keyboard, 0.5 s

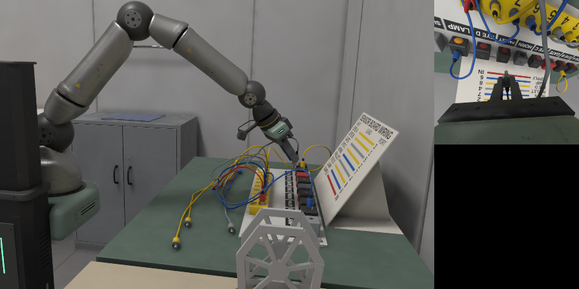R 227 256 1075, 58 80 13, -21 0 98, 14. Base. Camera 413, 1 21 98, 100 -3 0

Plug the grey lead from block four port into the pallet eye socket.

> d35 f51 w1 i1 e3 l3 x14
